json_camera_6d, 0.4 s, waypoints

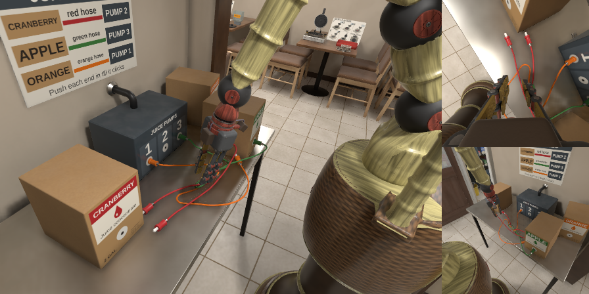R -53 78 798, -31 77 56, -58 -62 53, 33. Base. Camera 686, 9 -81 -58
{"arm": {"position": [-0.053, 0.078, 0.798], "rotation": [-0.755, 0.157, -0.637, -0.579, -0.616, 0.534], "gripper": 0.033}, "base": [0.000, 0.000, 0.000]}

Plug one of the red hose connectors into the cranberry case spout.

{"arm": {"position": [-0.159, 0.174, 0.795], "rotation": [-0.541, 0.122, -0.832, -0.819, -0.303, 0.488], "gripper": 0.033}, "base": [0.000, 0.000, 0.000]}
